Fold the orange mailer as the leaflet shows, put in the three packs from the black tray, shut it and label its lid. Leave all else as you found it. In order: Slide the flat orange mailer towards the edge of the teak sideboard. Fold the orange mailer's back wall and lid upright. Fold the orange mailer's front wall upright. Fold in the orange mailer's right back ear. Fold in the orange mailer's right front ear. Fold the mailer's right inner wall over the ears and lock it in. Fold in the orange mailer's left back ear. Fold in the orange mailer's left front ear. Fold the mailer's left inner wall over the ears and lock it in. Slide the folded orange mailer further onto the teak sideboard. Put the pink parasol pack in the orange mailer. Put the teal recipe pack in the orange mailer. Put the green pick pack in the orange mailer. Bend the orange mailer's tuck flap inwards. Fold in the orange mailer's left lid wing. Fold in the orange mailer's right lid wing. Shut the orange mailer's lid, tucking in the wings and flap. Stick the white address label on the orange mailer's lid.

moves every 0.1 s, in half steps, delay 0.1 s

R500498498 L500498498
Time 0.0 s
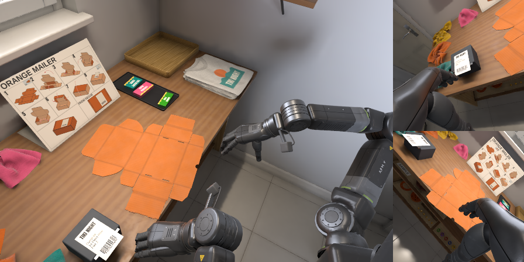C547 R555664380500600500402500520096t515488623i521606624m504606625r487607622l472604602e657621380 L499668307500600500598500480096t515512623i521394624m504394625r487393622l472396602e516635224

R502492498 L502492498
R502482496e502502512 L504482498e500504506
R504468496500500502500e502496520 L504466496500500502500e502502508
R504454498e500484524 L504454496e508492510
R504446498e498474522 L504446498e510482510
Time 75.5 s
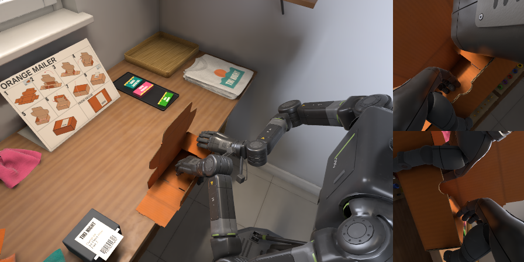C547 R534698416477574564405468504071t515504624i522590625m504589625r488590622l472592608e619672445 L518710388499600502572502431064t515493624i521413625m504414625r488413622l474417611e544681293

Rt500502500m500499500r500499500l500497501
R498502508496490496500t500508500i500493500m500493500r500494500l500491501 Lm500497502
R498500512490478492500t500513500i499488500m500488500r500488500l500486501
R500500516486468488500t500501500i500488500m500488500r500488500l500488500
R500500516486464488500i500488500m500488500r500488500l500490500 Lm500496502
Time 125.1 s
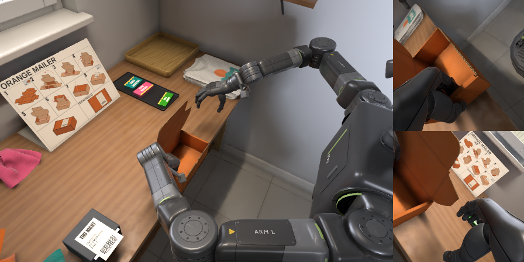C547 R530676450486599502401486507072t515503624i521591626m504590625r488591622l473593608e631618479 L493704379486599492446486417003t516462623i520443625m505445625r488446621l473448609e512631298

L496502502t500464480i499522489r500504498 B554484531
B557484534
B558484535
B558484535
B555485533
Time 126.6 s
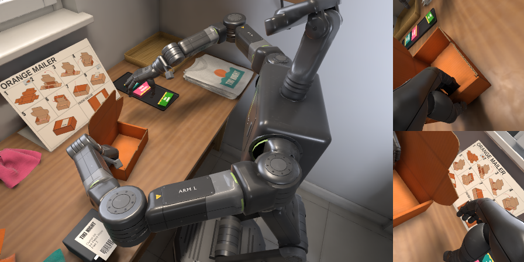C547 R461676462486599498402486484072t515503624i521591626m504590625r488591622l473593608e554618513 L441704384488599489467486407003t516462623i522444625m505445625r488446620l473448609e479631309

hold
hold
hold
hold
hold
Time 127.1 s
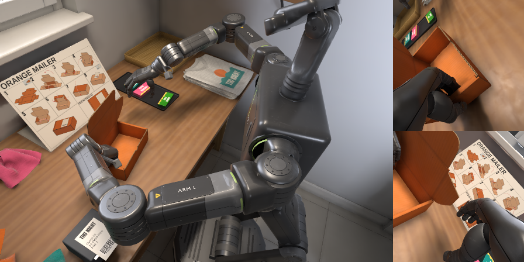C547 R460677462486599498402486484072t515503624i521591626m504590625r488591622l473593608e553618513 L441705385489599489467486407003t516462623i522444625m505445625r488446620l473448609e479631309

R485504544500512498500t500498500i500502500m500503500r500503500l500502499 Lt499471486i498517492m500508496
R469510590500524494500t500492500i500507500m500508500r500508500l500506497 L500500498t499488496i499507498m500503499r500501499
R461514616502530492500i500507500 L502502500t500501500i500499500m500499500r500499500
R463512616502530492500 Ll500498500
R463512614502532492500e486498494 L502496500t500501500i500498500m500498500r500498500l500497500
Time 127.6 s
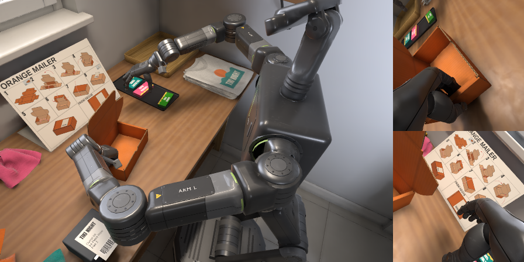C547 R455678477490599500401490497086t515496624i521597626m504597625r488598622l473595607e554618513 L441705385489599489467486407006t516464624i522443625m504444625r488446620l473448609e479631309

R461512616502532494500e476494490 L502488498t500501499i500498500m500497500r500497500l500497500
R461510616502532494500e466498486 L504464496t500504499i500495500m500494500r500493500l500494500
R461512614502530494500 L504440496t499511500i500487500m500489500r500489501l499488501
R463512612502530492500 L506424494t499515501i499484500m500485500r500485501l498482501
R463518610502530492500 L506424490502498500500t499516501i499482500m500483500r500484501l498481500
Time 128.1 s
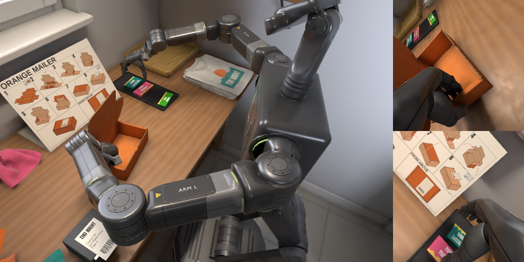C547 R445682507497600502403496524088t515495624i521598626m504598625r488599622l473595607e547619511 L441699385489599489467486407019t516470623i522436625m504437625r488438620l473439609e479628308

R473536582502524496500 L506438480506482500500t500516500i499484500m500483500r500482501l499482500
R483556552504514498500 L504450470512464500500t500511500i500491500r500487500l502489500e519472438
R494566522504506500500 L504458460516454502500e525472428
R498564504502502500500 L503460456518450502500r500497500l501496500
R502540496 L505464454518450502500
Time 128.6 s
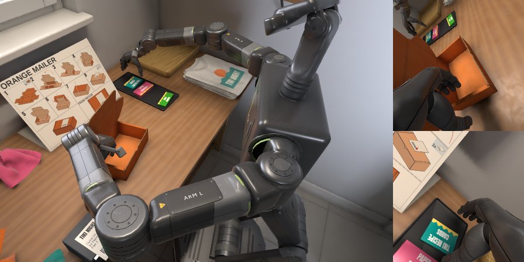C547 R439694526502600503408500540088t515495624i521598626m504598625r488599622l473595607e537625505 L442684380490599494487492401061t515491624i521415625m504415625r488415621l473415610e482620295

R502516496 L503464454518448502500
L503466454516448502500l500499500
L505466456516448502500l500501500
L505464456518448502500
L505464456518450500500
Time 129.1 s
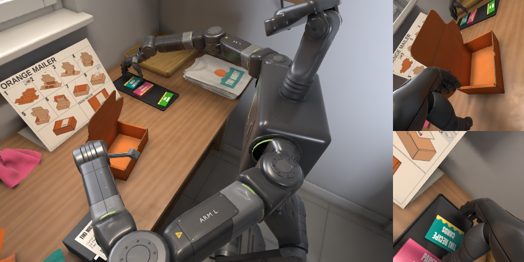C547 R439699526501600503408500540088t515495624i521598626m504598625r488599622l473595607e536628503 L442675369488599504532507405062t515492624i521415625m504414625r488414622l473412610e493615278

L503464456518448500500l499497499e543490453
L503464456518448502500l500499500
L505464456516448502500
L505466458516452502500
L504478474510468502500l499498499
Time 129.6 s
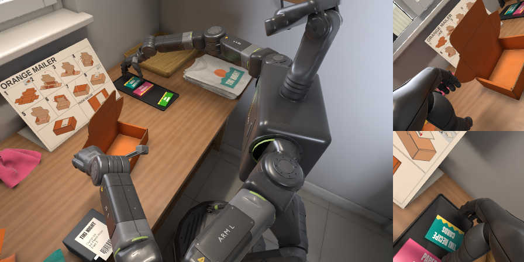C547 R439699526501600503408500540088t515495624i521598626m504598625r488599622l473595607e536628503 L443667358483598513569521431062t515492624i521415625m504414625r488414622l473415611e504614266

L502490490
hold
Ll500499500
Ll500499500
hold
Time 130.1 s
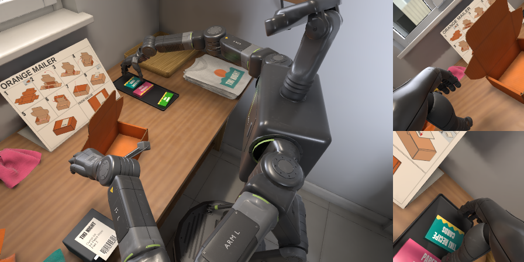C547 R439699526502600503408500540088t515495624i521598626m504598625r488599622l473595607e535628503 L443664355480597514578524442062t515492624i521415625m504414625r488414622l474417611e506615263

Ll500498499
R502496500 L504500500
R500496502
Ll499499500
Ll498494498
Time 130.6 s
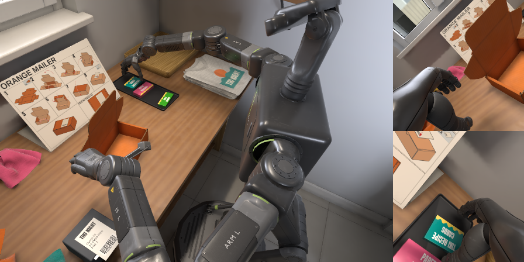C547 R439699526501600503408500540088t515495624i521598626m504598625r488599622l473595607e535628503 L443664355480597514578524442062t515492624i521415625m504414625r488414622l474418611e506615263

hold
hold
R500516494t500505500i500495500m500495500r500495500l499494502 Ll500499500
R498534490500498500500
R498544490t500505500i500496500m500495500r500495500l499494501e486516484
R498534496t500505500i500496500m500495500r500495500l499498500e488514486 Ll499498499
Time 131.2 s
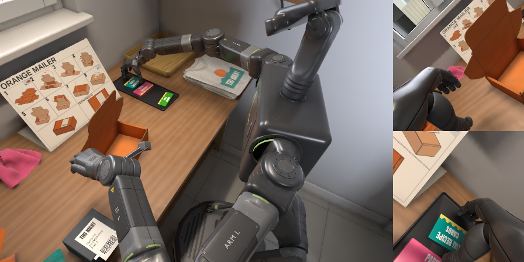C547 R439702525502600503408500540080t515499624i521594626m504594625r488595622l473588610e534630502 L444664355480597514578524442062t515492624i521415625m504414625r488414622l473415610e506615263

R502520500t500505500i500496500m500495500r500495500l499500499 Ll499498499
Ri500496500m500495500r500495500l499502499
R504514500t501506500i500496500m500495500r500495500l499503498 Ll500499500
R502520502t501506500i500496500m500495500r500495500l499504498 Ll500499500
R502522502t501507500i500496500m500495500r500495500l499507498
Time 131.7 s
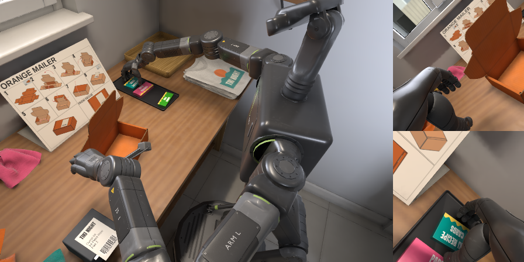C547 R438706524502600503408501539070t514501624i521587626m504586625r488586622l473582611e532632500 L444664355480597514578524442062t515492624i521415625m504414625r488414622l473416611e506615263

Rt501508501i500496500m500495500r500495500l499508498 Ll499498499
Ri500496500m500495500r500495500
Rt502508501i500496500m500495500r500495500
Ri500495500m500495500r500495500 Ll500499500
Rt502508501i500495500m500495500r500495500 Ll500499500
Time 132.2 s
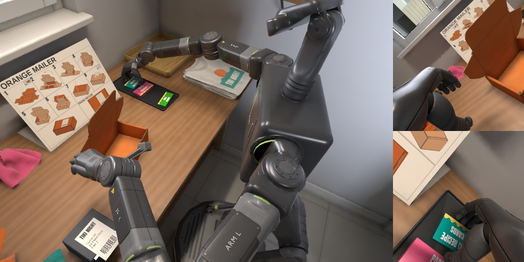C547 R438706524503600502408502539063t513502624i521581626m504578625r488578622l472590609e532632500 L444664355480597514578524442062t515492624i521415625m504414625r488414622l473417611e506615263

Ri500495500m500495500r500495500
Ri500495500m500495500r500495500 Ll500498499
Rt502503501i500495500m500495500r500495500
Ri500494500m500495500r500495500
Rt502502500i500494500m500495500r500495500 Ll499499500
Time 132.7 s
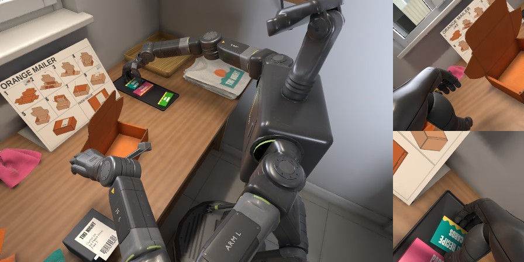C547 R438706524503600502408502539055t513502624i521573626m504571625r488570622l472590609e532632499 L444664355480597514578524442062t515492624i521415625m504414625r488414622l474418611e506615263

Rt502502500i500494500m500495500r500495500 Ll498494498
Rt502502500i500494500m500495500r500495500
Ri500494500m500495500r500495500
Ri500494500m500495500r500495500 Ll500499500
R504504504t502506500i500498499m500500499r500496500
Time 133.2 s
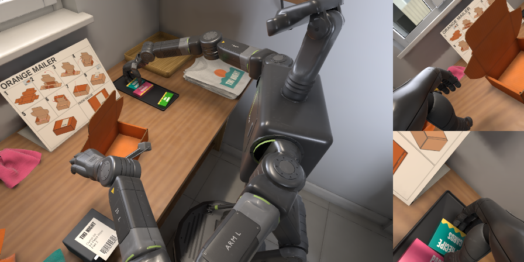C547 R438706524503600502408502539048t513501624i521564626m504564626r488562622l472590609e532632499 L444664355480597514578524442062t515492624i521415625m504414625r488414622l473416610e506615263

R504478502t502512501i500496498m500499499
R502448502 Ll499498499
R502424500t501510500i500495499m500496500r500496500 Ll499498499
R508420492t500508499i500494499m500495499r500495500
R512424480i500499501m500497500l500496500e524456520 Ll500499500
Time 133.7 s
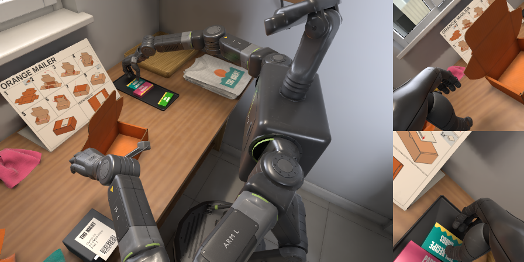C547 R438697525502600503408500539030t515514625i521558624m504561625r488557622l472590609e535628503 L443664356480597514578524442062t515492624i521415625m504414625r488414622l473416611e506615263

R523438454500496500500t500507500i500500502m500496501r500495500 Ll500499500
R537454418500490500500i500499501l500496500
R551472391500486500500t500505500i500495500m500496500r500497500l500495500 Ll499498499
R557484381500486500500t500505500i500494500m500495500l500495500
R559492379500486500500t499506500i500495500m500495500l500495500
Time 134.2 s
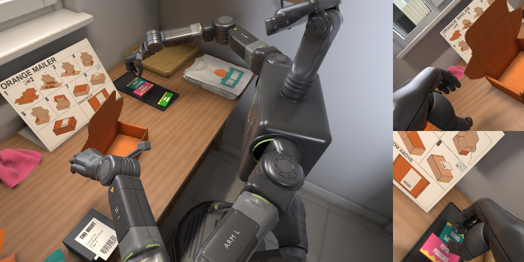C547 R445685510501600504406499534018t516522624i521556625m504555625r488552622l472584609e544619509 L443664355480597514578524442062t515492624i521415625m504414625r488414622l473416611e506615263

R559494377498486498500l500495500e520490510 Ll500499500
R555494377498486498500t500505500l500495500e508488504 Ll500499500
R553496377500486498500t500505500l500495500 Ll499495498
R542496375500486500500t500505500l500495500
R526498372500488500500t500505500l500495500 Ll500499499
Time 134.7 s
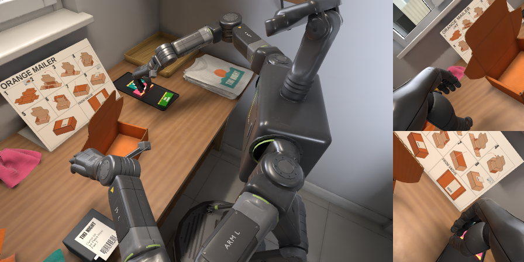C547 R460683476500600504402499522004t515531624i521551625m504550625r488551622l472574609e549617512 L443664355480597514578524442062t515492624i521415625m504414625r488414622l473416610e506615263

R506500372498492498500t500505500l500495500
R486502372498494498500t500505500l500495500e415500451 Ll500499500
R472504374t500505500l500495500 Ll498494498
R466504376500496500500t500505500l500495500
R467504378500496500500t500505500l501494500
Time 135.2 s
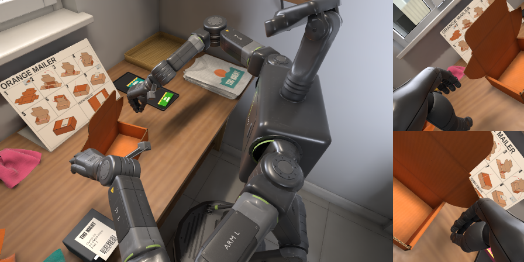C547 R458684444501600504401500516000t515538624i521551626m504550625r488551622l472566609e533618502 L443664355480597514578524442062t515492624i521415625m504414625r488414622l473416610e506615263

R467502380500496500500t500502499i500498499l501492500e419506415 Ll500499500
R467506378t501507497i499495498m500498499l500489500e423506407
R467512380500496502500t501506498e433512405
R475530404t500504499i500497499m500499499e451524421 Ll499498499
R483546444 Ll499498499
